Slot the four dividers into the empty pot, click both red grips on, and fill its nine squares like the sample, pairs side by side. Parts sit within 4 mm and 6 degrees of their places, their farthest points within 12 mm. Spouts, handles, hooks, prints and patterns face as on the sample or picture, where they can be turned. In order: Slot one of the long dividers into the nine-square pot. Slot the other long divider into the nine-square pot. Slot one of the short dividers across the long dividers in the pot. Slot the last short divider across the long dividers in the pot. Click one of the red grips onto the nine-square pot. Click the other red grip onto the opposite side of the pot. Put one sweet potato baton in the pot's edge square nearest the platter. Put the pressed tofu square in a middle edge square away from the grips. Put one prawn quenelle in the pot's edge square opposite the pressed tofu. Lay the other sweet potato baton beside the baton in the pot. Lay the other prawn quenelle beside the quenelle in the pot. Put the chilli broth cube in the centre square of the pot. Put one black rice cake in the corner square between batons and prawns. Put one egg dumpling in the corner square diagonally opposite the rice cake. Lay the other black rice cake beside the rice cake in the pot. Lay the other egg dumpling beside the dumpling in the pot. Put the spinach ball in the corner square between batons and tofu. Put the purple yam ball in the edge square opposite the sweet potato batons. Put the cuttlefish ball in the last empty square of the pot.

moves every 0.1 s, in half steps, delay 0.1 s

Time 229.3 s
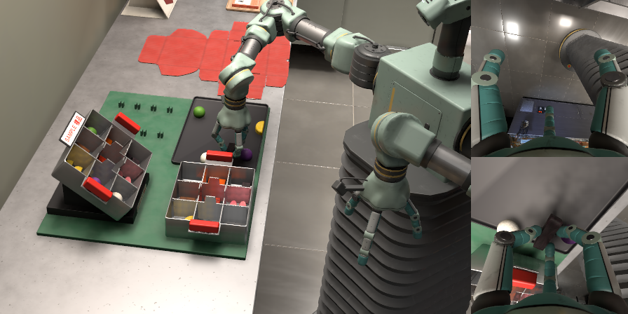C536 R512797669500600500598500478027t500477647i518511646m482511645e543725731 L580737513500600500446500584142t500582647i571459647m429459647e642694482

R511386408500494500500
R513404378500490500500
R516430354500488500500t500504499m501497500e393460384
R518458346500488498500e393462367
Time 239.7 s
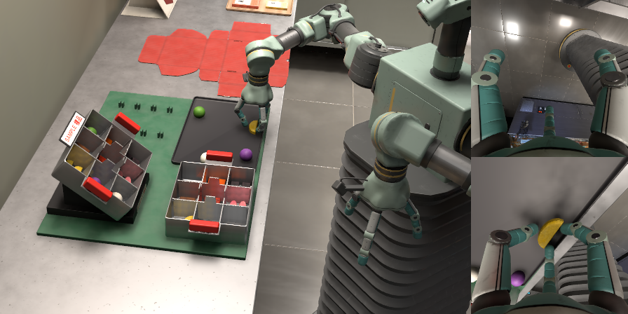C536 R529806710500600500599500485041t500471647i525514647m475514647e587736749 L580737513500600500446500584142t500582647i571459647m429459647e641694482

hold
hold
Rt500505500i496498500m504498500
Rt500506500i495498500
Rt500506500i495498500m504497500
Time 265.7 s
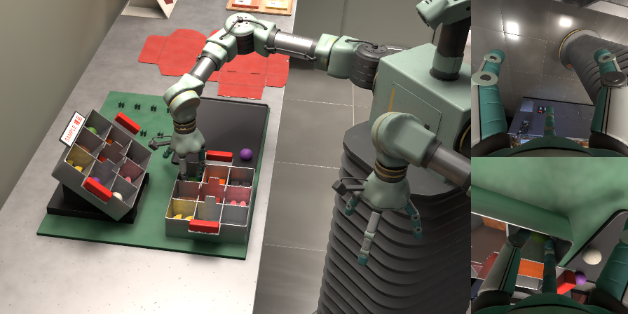C536 R483803639511599494533502594097t500462657i598556627m484509655e516723698 L580737513500600500446500584142t500582647i571459647m429459647e642694482

Rt500498500
Rt500498500
Rt500498500
Rt500498500
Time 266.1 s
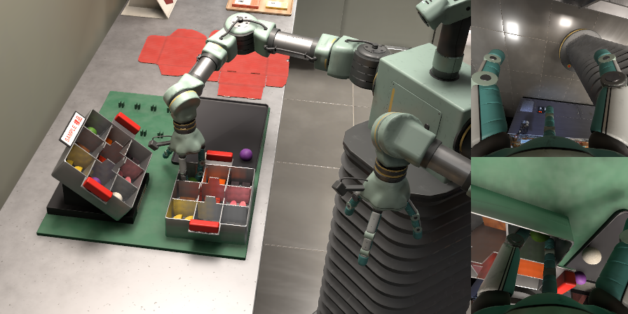C536 R483803639511599494533502594098t500459657i598556627m485509655e516723698 L580737513500600500446500584142t500582647i571459647m429459647e642694482

Rt500498500
Rt500498500
Rt500498500
Rt500498500
Rt500498500
Rt500498500
Rt500498500
R502490500t500498500
R504482501t500498500
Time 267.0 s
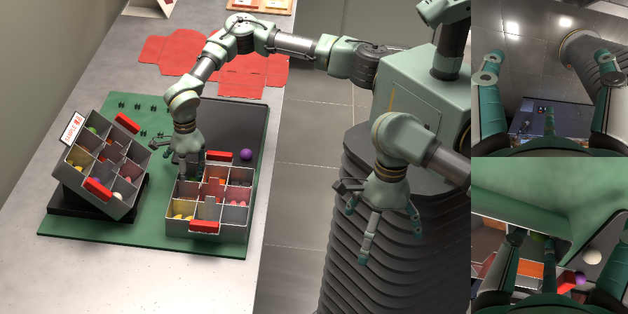C536 R483803639511599494533502594101t500454657i598556627m485509655e516723698 L580737513500600500446500584142t500582647i571459647m429459647e642694482

R504464501t500498500
R502448500t500498500
R502428498t500498500
R505416497t500498500m499500500
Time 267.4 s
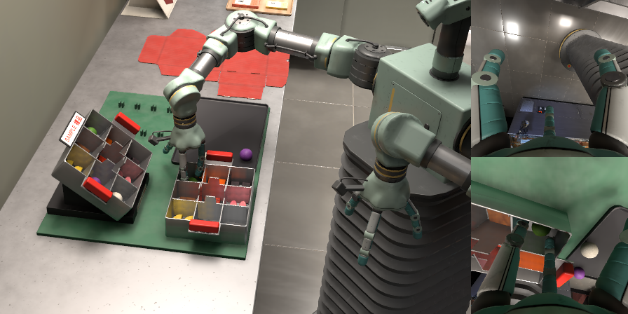C536 R483797639511599494533502594102t500452658i598556627m485509655e517720699 L580737513500600500446500584142t500582647i571459647m429459647e642694482

R514418493504500509500
R521428488509500516500
R525452487510500519500t500498500
R523472488509500516500t500498500
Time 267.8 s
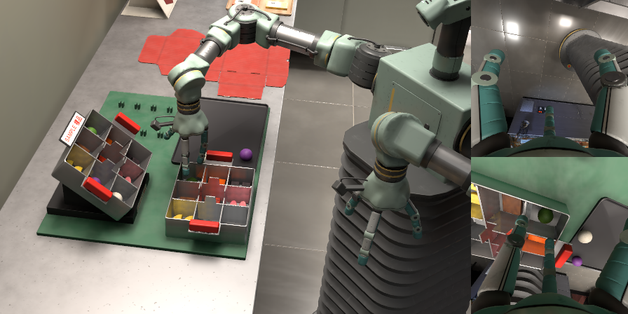C536 R485785638505600497533501595104t500450657i598556627m484509655e518715700 L580737513500600500446500584142t500582647i571459647m429459647e642694482

R516488493506500511500t500498500
Rt500498500
R506498499
Rt500498500
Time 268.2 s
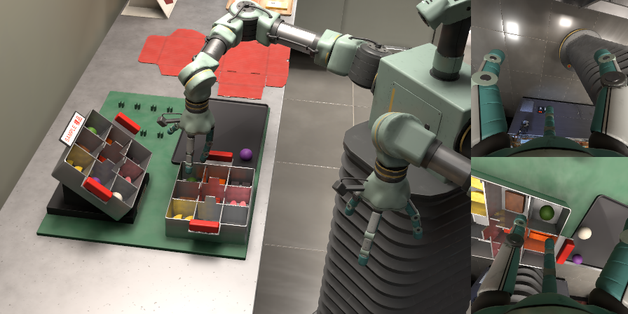C536 R487784637500600500533500595106t500448657i598556627m484509655e518714700 L580737513500600500446500584142t500582647i571459647m429459647e642694482

hold
Rt500498500
hold
Rt500498500
R502496500
Rt500498500
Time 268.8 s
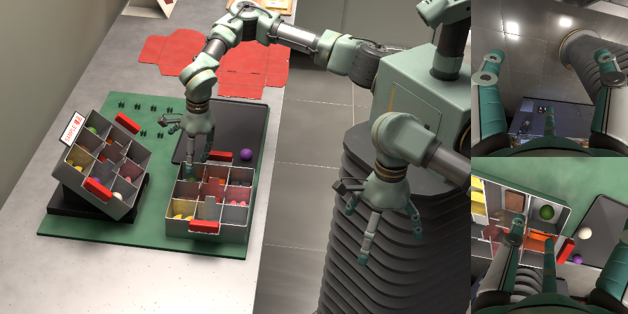C536 R487784637500600500533500595108t500445657i598556627m484509655e518714700 L580737513500600500446500584142t500582647i571459647m429459647e642694482

Rt500498500
Rt500498500
Rt500536500i467483524m500499500
Rt500572487i428463531
Rt500583473i425462524
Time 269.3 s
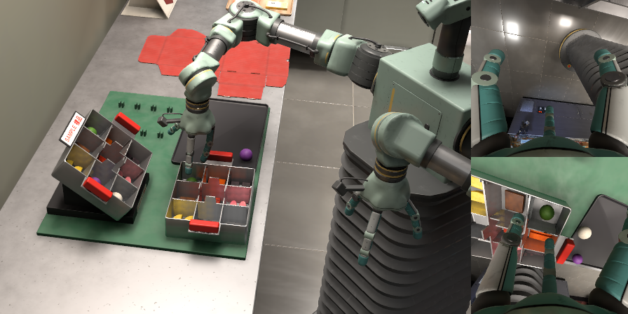C536 R487784637500600500533500595085t500463658i583549640m484509655e518714700 L580737513500600500446500584142t500582647i571459647m429459647e642694482

hold
hold
Ri511501499
Ri513503500
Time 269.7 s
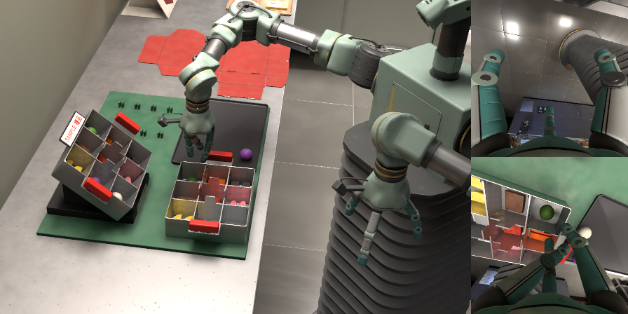C536 R487784637500600500533500595035t500533631i520516656m484508655e518714700 L580737513500600500446500584142t500582647i571459647m429459647e642694482

Ri518506500
Ri521511499
Ri521512498
Ri519511497
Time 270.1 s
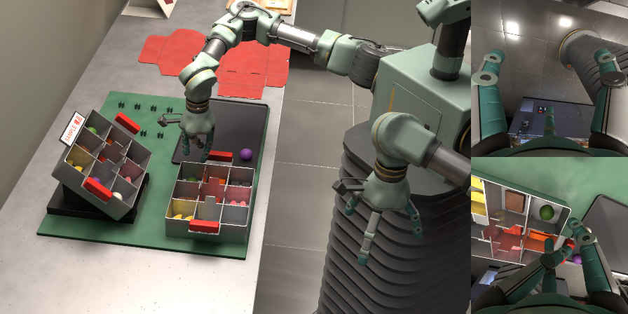C536 R487784637500600500533500595052t500534630i544525657m484508655e518714700 L580737513500600500446500584142t500582647i571459647m429459647e642694482

Ri515508496
Ri512507496
Ri508505497
Ri508505497
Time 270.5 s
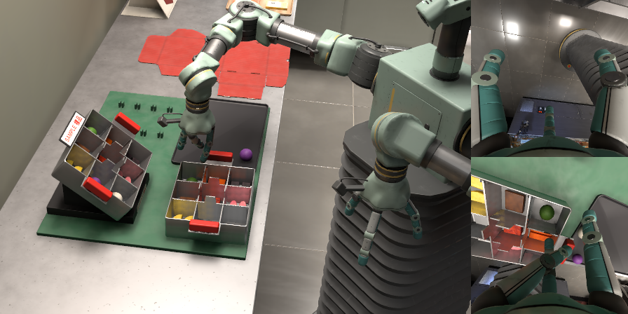C536 R487784637500600500533500595065t500534630i561535653m484508655e518714700 L580737513500600500446500584142t500582647i571459647m429459647e642694482

Ri508505496
Ri508504496
Ri508504496
Ri508504496
Ri505503497
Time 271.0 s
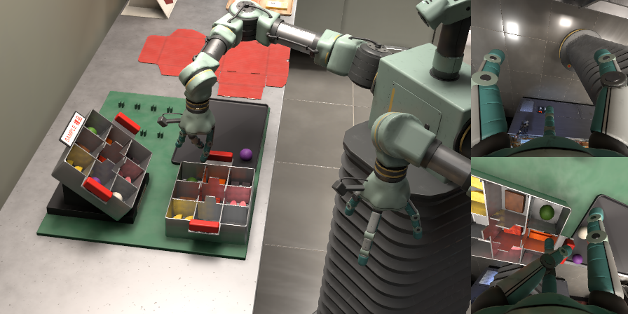C536 R487784637500600500533500595071t500534630i568539650m484508655e518714700 L580737513500600500446500584142t500582647i571459647m429459647e642694482

R505488503i505503497
R511476508500502500500i505503497
R525466526498502498500i505503497
R546460546497504495500
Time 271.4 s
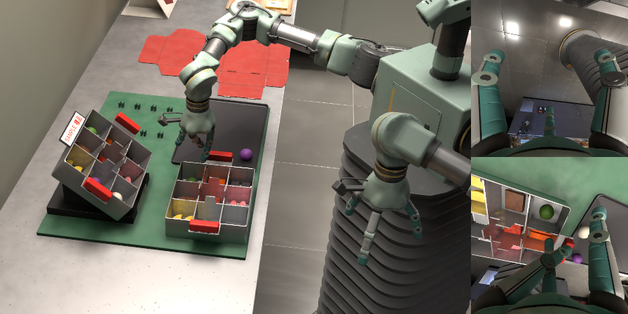C536 R488783638500600500533500594072t500534630i570540649m484508655e519714702 L580737513500600500446500584142t500582647i571459647m429459647e642694482

R568468574495506493500i505503497
R589482594495508493500
R600496607495510493500
R603508611496510491500i505503497
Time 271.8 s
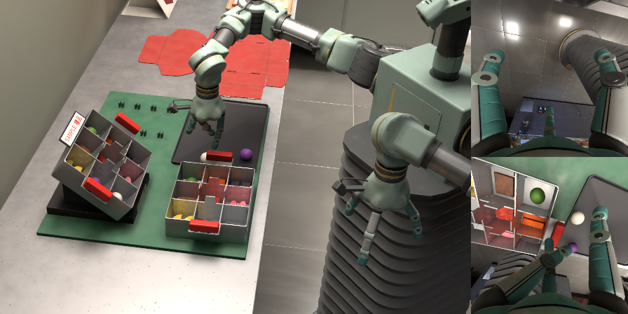C536 R498778649503600497536501593073t500534630i571541648m484508655e528716717 L580737513500600500446500584142t500582647i571459647m429459647e642694482

R603520611494510491500
R602530607494510491500i505503497
R591540595496508491500i505503497
R576548577497506493500i505503497
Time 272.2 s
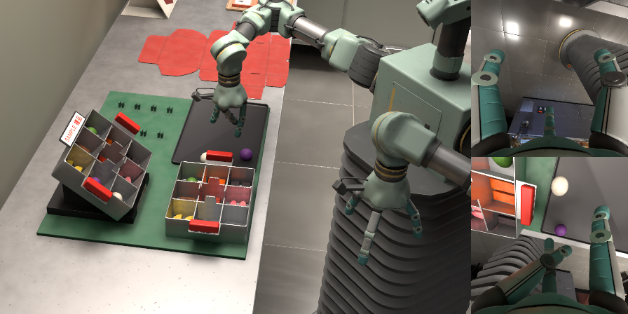C536 R513782666507600494541503591074t500534630i573542648m484508655e546724733 L580737513500600500446500584142t500582647i571459647m429459647e642694482

R551546551499504494500i505503497
R530538531i505503497e533520517
R516524513500502498500i505503497
R507512504i505503497
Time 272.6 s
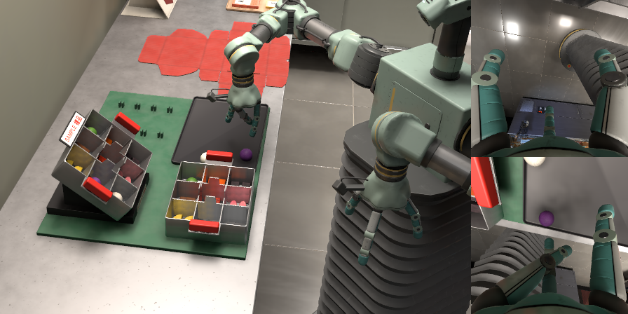C536 R521789675510599493543502590077t500534630i577544645m484508655e554728738 L580737513500600500446500584142t500582647i571459647m429459647e641694482

R504504501i505503497
Ri504503497
Ri504503496
Ri504503496
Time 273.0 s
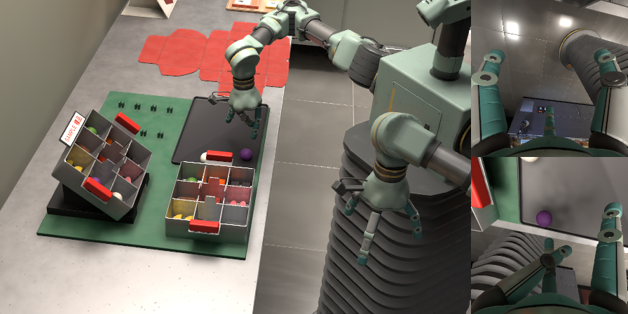C536 R522790675510599493544502590081t500534630i582548641m484508655e554729738 L580737513500600500446500584142t500582647i571459647m429459647e641694482

Ri505502496
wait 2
Ri505503496
Rt500493506
Rt500492506
Rt500492506i504503496
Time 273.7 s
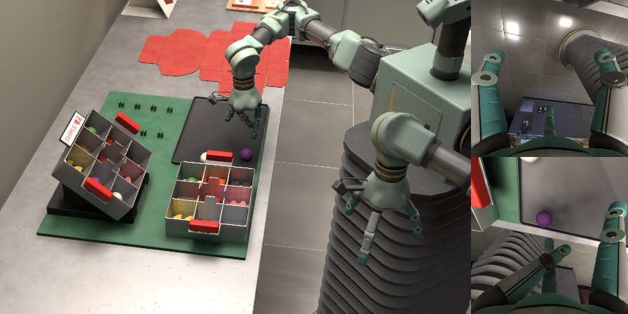C536 R522790675510599493544502590080t500528634i586549639m484508655e554729738 L580737513500600500446500584142t500582647i571459647m429459647e641694482

Rt500494504i504503496
Rt500493503i504503496
Rt500488507
Rt500483510i505502496
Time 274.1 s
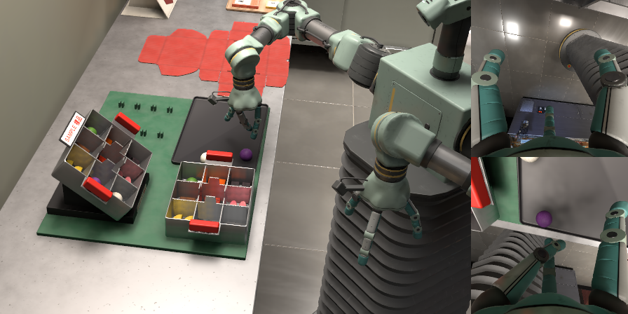C536 R522790675510599493544502590075t500519640i586550638m484508655e554729738 L580737513500600500446500584142t500582647i571459647m429459647e641694482

Rt500483509i505502496
Rt500482508
Rt500482507i504503496
Rt500481506i504503496
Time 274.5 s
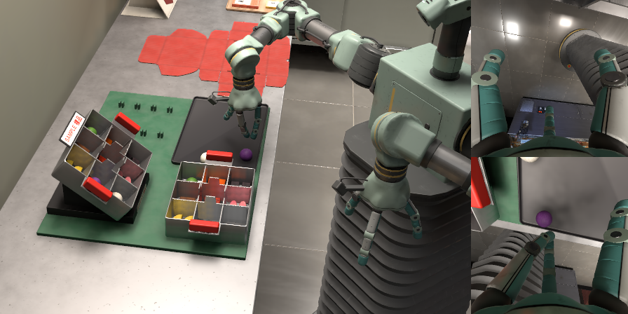C536 R522790675510599493544502590067t500496652i590551635m484508655e554729738 L580737513500600500446500584142t500582647i571459647m429459647e641694482

Rt500481505i504503496
Rt500481504i504502496
Rt500480503i504502496
Rt500480501i504502496
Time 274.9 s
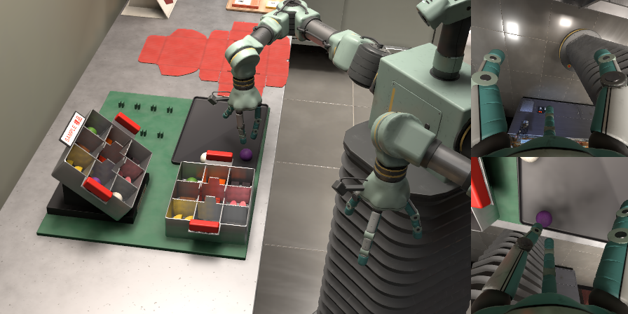C536 R522790675510599493544502590086t500471658i593554632m484508655e554729738 L580737513500600500446500584142t500582647i571459647m429459647e641694482

R502498500t500498500i501500499
R502506500t500498500i501500499
R502514500t500498500i500500499
R502520500t500498500i500501499
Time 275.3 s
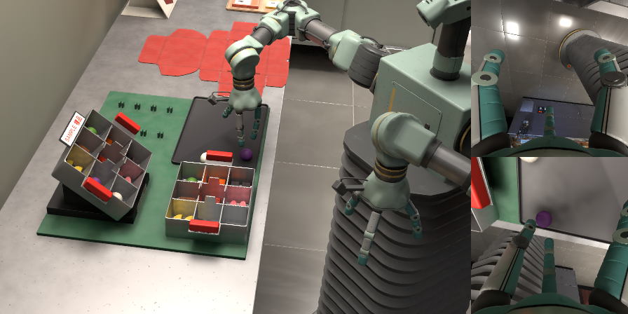C536 R521791675510599493544502590093t500463658i595554630m484508655e554729738 L580737513500600500446500584142t500582647i571459647m429459647e641694482

R504520501t500498500
R504514501t500498500i501501498
Ri502501498
Rt500498500
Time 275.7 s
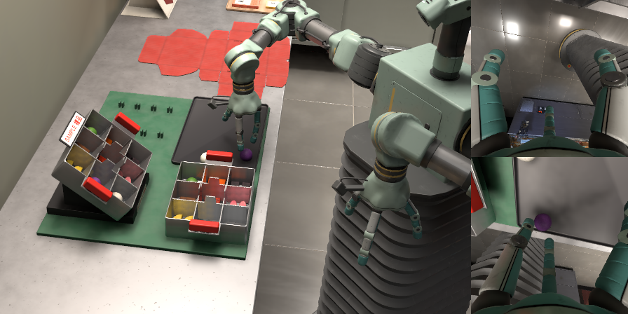C536 R522794675510599493544502590095t500461658i595555629m484508655e554729738 L580737513500600500446500584142t500582647i571459647m429459647e641694482

Rt500498500
R502498498t500498500i501500499
Rt500498500i501500499
R502500498t500498500
R504506501t500498500
R505516503t500498500
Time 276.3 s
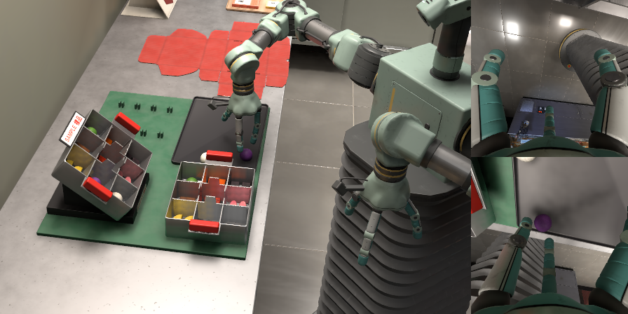C536 R522795675510599493544502590098t500457658i597556628m484508655e554729738 L580737513500600500446500584142t500582647i571459647m429459647e641694482

R505530503t500498500
R505542503t500498500
R502540500t500498500
R500530498t500498500
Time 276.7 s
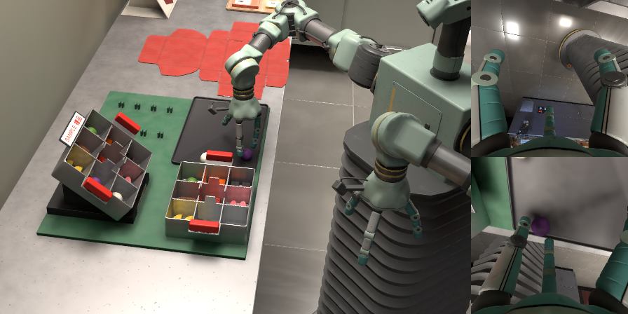C536 R522801675510599493544502590100t500455658i597556628m484508655e553729738 L580737513500600500446500584142t500582647i571459647m429459647e641694482

R498516498
R500506498t500498500
Rt500498500
Rt500498500
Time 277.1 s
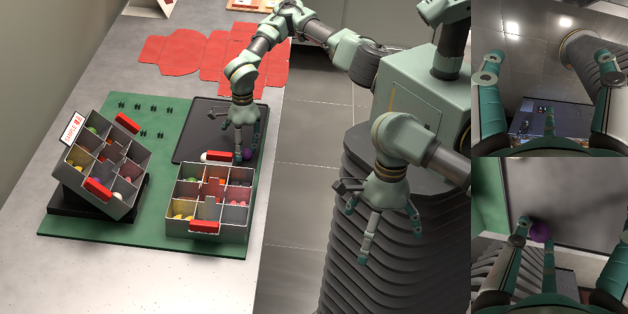C536 R522803675510599493544502590102t500452658i597556628m484508655e552729738 L580737513500600500446500584142t500582647i571459647m429459647e641694482

Rt500498500
hold
Rt500498500
Rt500498500
R502496498t500498500
Rt500498500
hold
Rt500498500
hold
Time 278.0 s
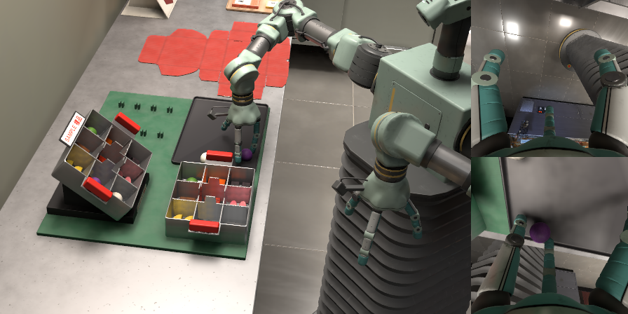C536 R521803675510599493544502590104t500448657i597556628m484508655e552728737 L580737513500600500446500584142t500582647i571459647m429459647e641694482

Rt500498500
Rt500498500
Rt500498500
hold
hold
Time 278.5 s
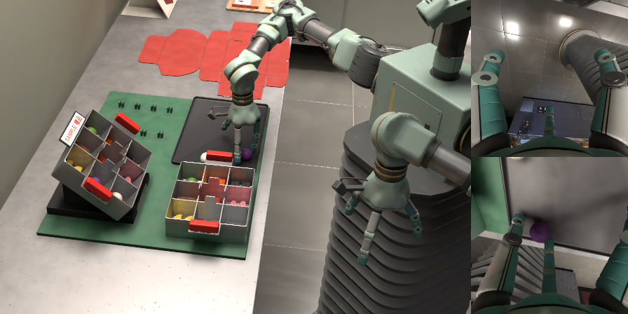C536 R521803675510599493544502590107t500445657i597556628m484508655e552728737 L580737513500600500446500584142t500582647i571459647m429459647e641694482

hold
Rt500503500
hold
Rt500503500
Rt500503500
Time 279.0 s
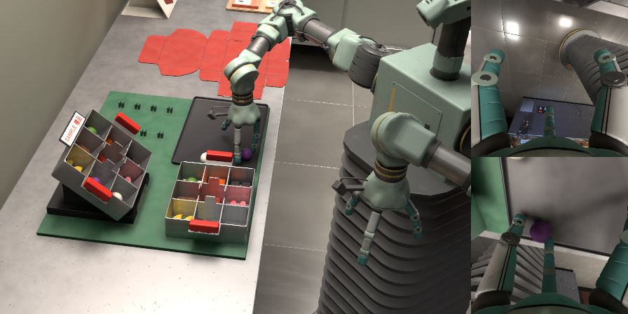C536 R521803675510599493544502590105t500448657i597556628m484508655e552728737 L580737513500600500446500584142t500582647i571459647m429459647e641694482

Rt500503500
Rt500503500
Rt500503500
Rt500503500
Rt500503500
Rt500503500
Rt500503500
Rt500503500
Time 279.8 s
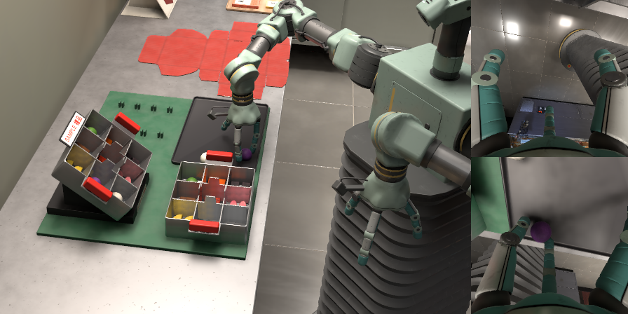C536 R521803675510599493544502590099t500456657i597556628m484508655e552728737 L580737513500600500446500584142t500582647i571459647m429459647e641694482

Rt500503500
Rt500503500
Rt500503500
Rt500503500
Rt500503500
Rt500503500
Rt500503500
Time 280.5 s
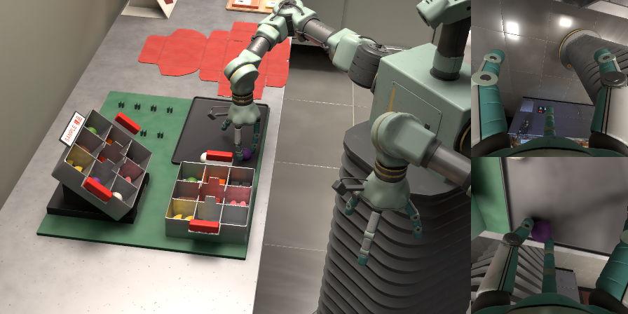C536 R521803675510599493544502590095t500462657i597556628m484508655e552728737 L580737513500600500446500584142t500582647i571459647m429459647e641694482

Rt500503500
Rt500503500
Rt500503500
R502498498m501499500
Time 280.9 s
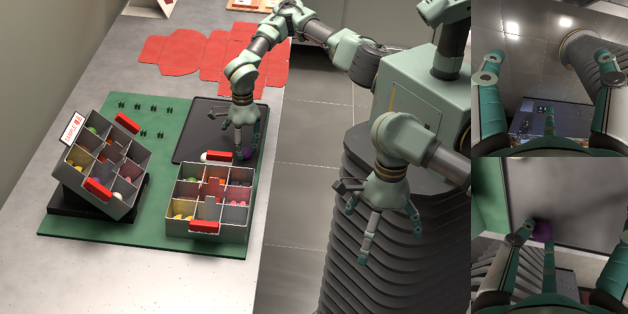C536 R521803675510599493544502590094t500464657i597556628m484509655e552728737 L580737513500600500446500584142t500582647i571459647m429459647e641694482

hold
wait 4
R502490500
R502478500
R502454500
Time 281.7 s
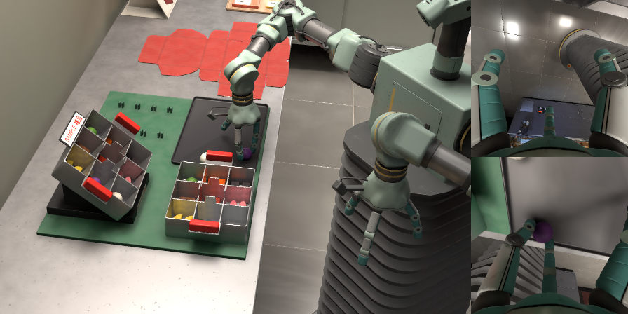C536 R521803675510599493544502590094t500465657i597556628m484510656e552728737 L580737513500600500446500584142t500582647i571459647m429459647e641694482

R504424499
R499400487
R493384466500498500500
R479390432
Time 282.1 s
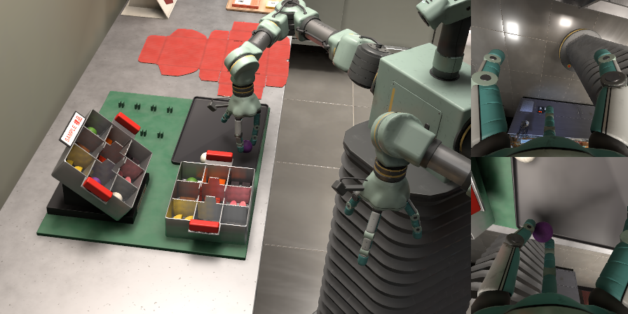C536 R521794675510599493544502590094t500465657i597556628m484510656e553728738 L580737513500600500446500584142t500582647i571459647m429459647e641694482

R467410395
R456434366500498500500e378432401
R451456351500496500500e374428382
R449468344e380430369
